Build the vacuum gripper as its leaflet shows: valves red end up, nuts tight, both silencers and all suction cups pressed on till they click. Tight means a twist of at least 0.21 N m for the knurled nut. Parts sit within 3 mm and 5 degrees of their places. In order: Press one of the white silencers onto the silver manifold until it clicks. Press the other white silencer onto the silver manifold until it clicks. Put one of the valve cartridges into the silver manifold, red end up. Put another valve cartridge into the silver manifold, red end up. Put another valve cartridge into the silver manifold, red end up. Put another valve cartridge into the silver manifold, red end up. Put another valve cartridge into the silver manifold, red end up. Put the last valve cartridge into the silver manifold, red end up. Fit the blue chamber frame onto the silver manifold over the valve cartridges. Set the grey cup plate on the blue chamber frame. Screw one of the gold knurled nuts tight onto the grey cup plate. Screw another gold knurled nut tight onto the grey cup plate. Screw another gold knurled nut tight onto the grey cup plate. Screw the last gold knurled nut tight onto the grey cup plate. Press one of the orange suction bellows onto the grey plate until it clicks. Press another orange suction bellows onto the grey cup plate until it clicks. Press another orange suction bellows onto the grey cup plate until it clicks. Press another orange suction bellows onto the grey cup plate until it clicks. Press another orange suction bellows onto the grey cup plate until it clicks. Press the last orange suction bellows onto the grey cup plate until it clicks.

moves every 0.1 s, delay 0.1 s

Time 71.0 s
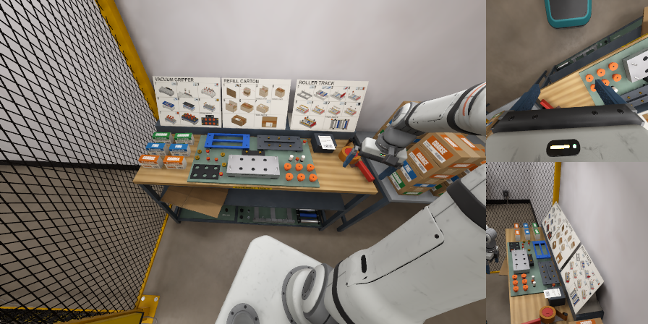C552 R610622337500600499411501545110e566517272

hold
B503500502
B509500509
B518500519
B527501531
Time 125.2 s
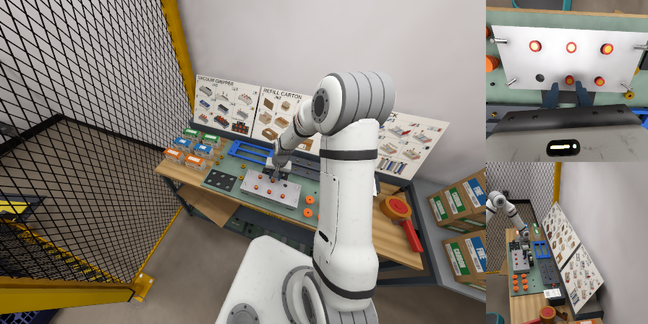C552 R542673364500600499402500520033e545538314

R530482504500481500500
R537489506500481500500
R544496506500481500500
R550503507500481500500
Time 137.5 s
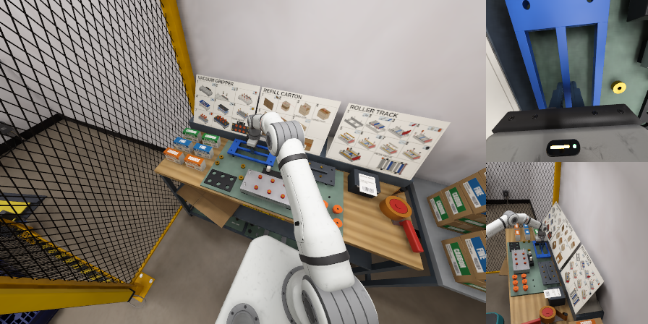C552 R516686420500600499464499407014e532584341

R505452484
R511460468
R515472454
R516480448
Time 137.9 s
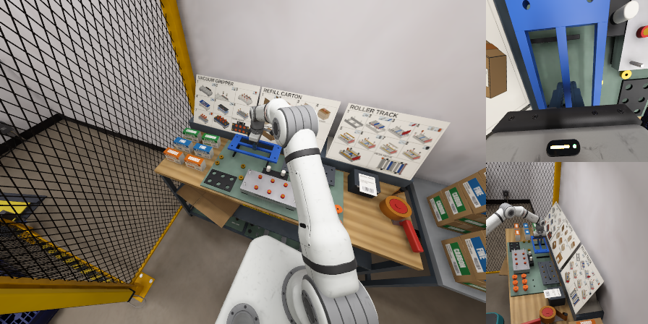C552 R519670411500600500464500407014e533567334

R517486446
R518489445
R518491445
R518492445
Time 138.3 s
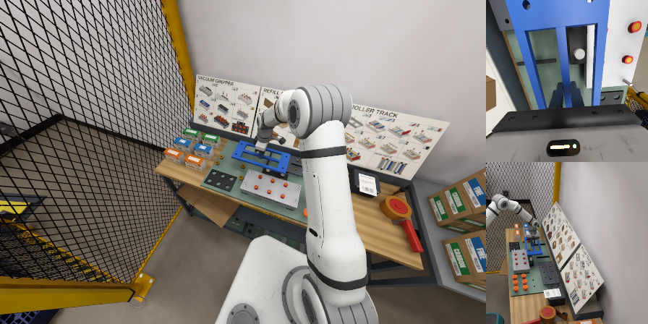C552 R526664389500600500464500407014e537547322

R518495445
R518498445500500499500
R516505449
R514513455
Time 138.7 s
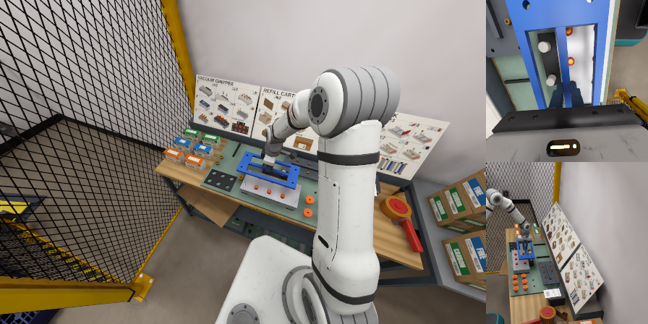C552 R533663366500600500464500407014e541535309

R510518468
R506518483
R502512494
R500506499
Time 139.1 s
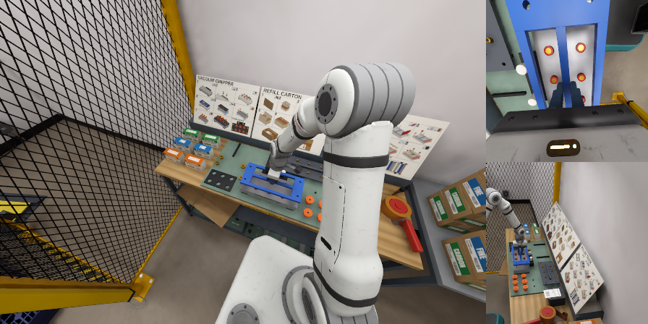C552 R537670355500600500464500407014e543533307

hold
hold
hold
R499503500
R499508500
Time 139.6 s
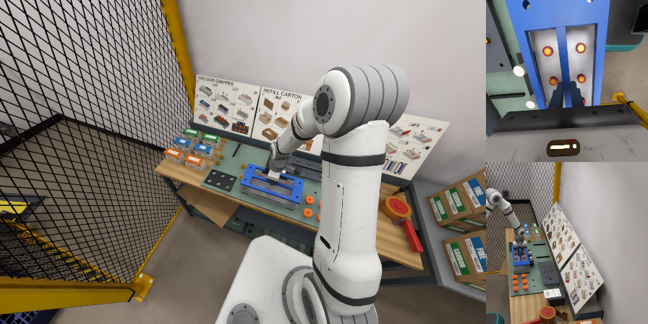C552 R537671355501600500464500407014e542534308

R499512500
R500513500
R500512499
R500512499
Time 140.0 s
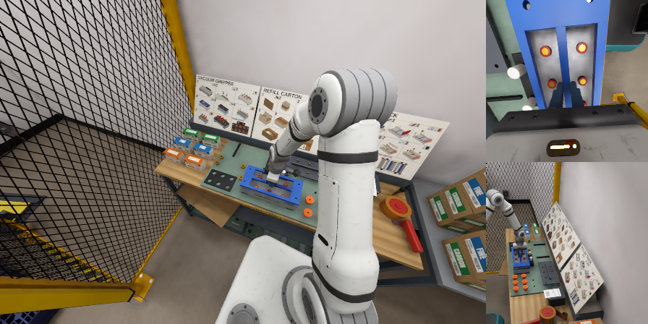C552 R537676355500600500464500407014e542536311

R500511499
R500509500
R500505500
hold
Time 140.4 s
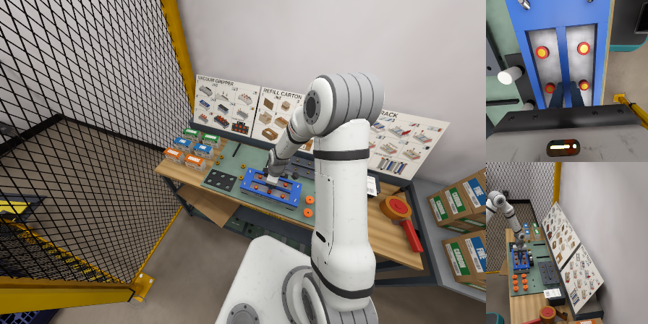C552 R537681355500600500464500407014e541539315

R500500500
hold
R500501500500500500514
R500501500500500500508
hold
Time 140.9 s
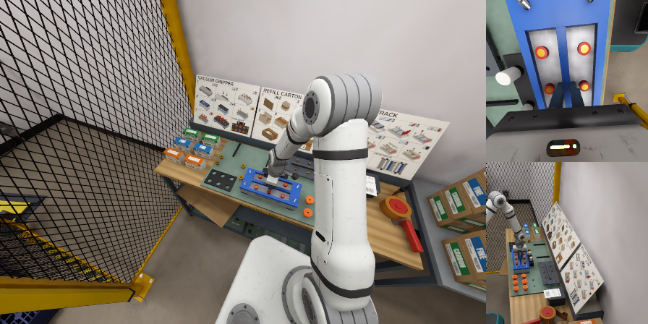C552 R536681355500600500464500407014e541540315

hold
R500498500
R500491500
R501482501
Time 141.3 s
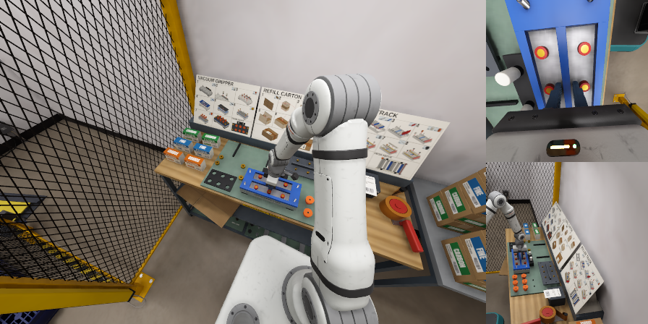C552 R537681355500600500464500407022e541540315

R507470504
R515465508
R529473516
R541488523
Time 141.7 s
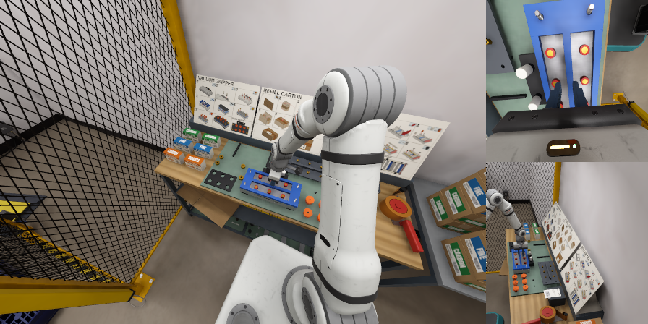C552 R539671357500600500464500407022e544534309

R547499528
R548503528
R547505526
R547506527
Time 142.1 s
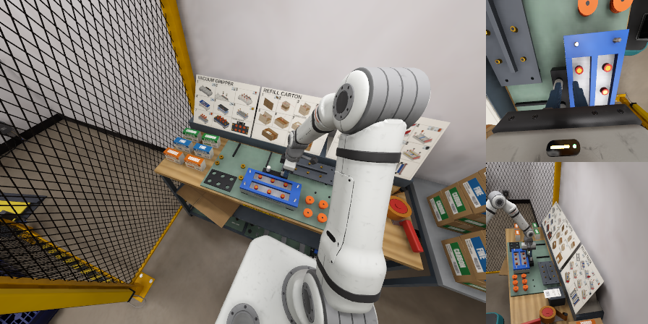C552 R557668367500600499464499407022e554536312

R547508527
R547509527
R546511526
R545513526
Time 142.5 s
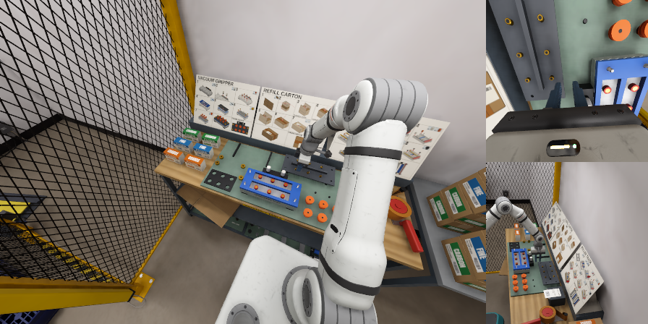C552 R576671378500600499464499407022e564544318

R540516523
R533519519
R521518511
R510514506
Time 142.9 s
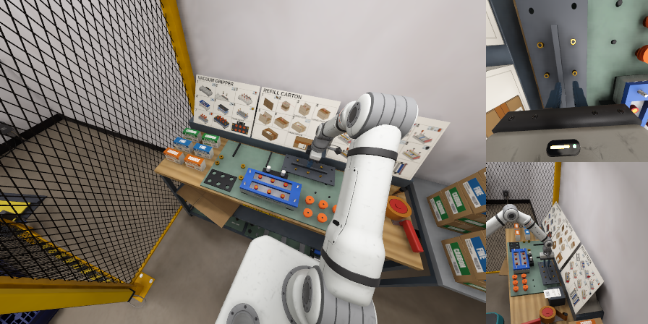C552 R593677388500600499464499407022e573555325

R503507502
hold
hold
hold
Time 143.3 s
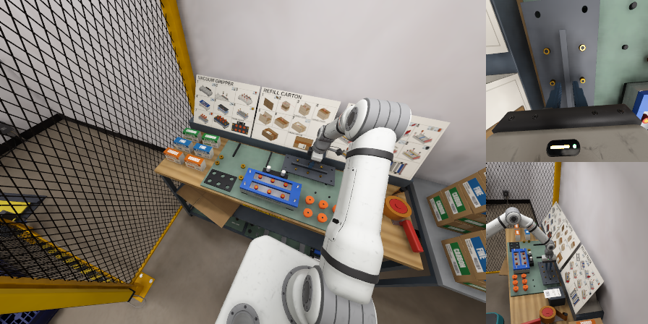C552 R595681390500600499464500407022e575558327

R499507499
R500514499
R500517499
R500514500
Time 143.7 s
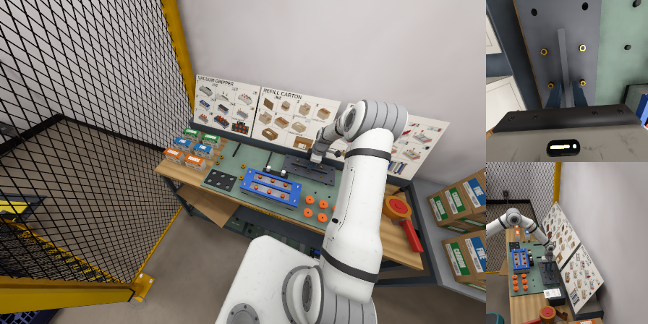C552 R595685389500600499464499407022e576560328

R500508499
R500503500
hold
hold
R500499500500500500478
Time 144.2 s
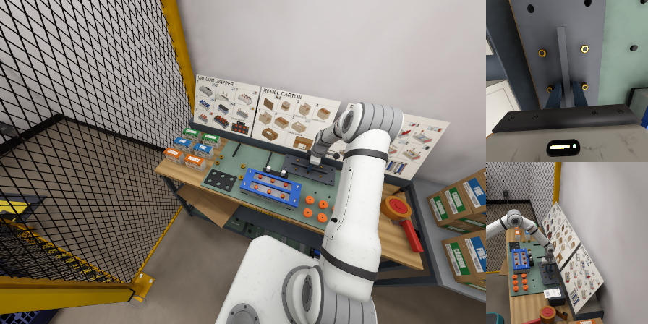C552 R595688389500600499464500407022e576562329

hold
hold
hold
hold
hold
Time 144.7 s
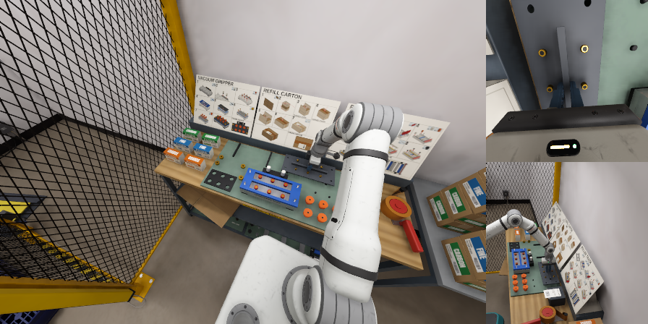C552 R595688389500600499464500407012e576562329

R500498500
R500490500
R499477500
R499459499
R495447497
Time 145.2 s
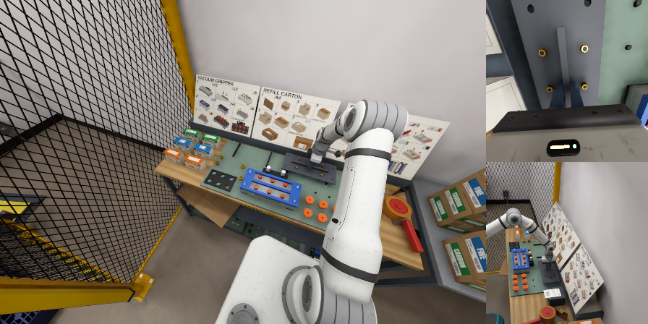C552 R595682389500600499464499407012e575560328

R483448490
R468458482
R456471475
R451481472
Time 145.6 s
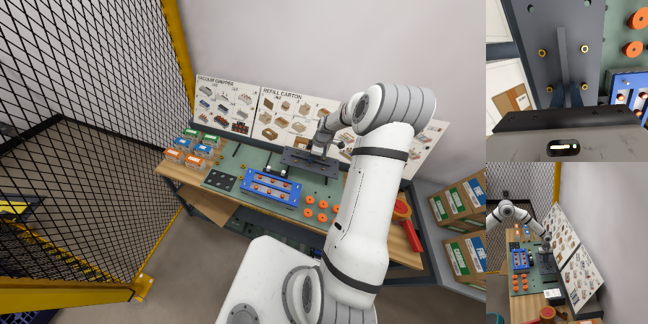C552 R587664384501600500464500407012e570546319

R449489471
R448493470
R447495470
R448496470
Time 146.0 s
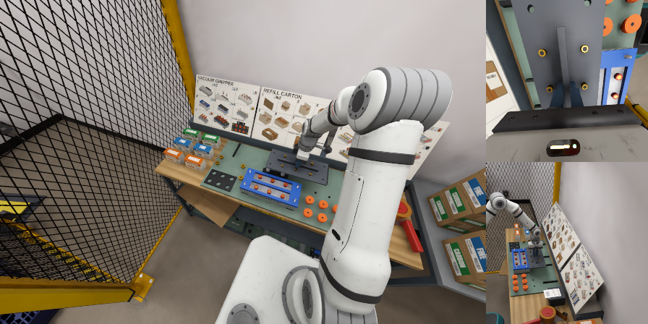C552 R566660372501600500464500407012e559536310

R448499470
R449504471
R454513474
R462520478
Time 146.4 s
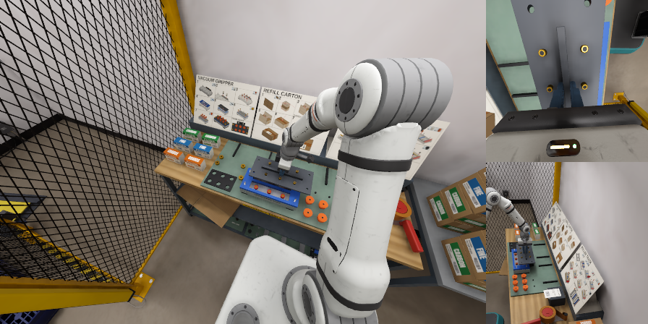C552 R545661360501600500464500407012e548530304

R477521486
R489516493
R497509498
hold
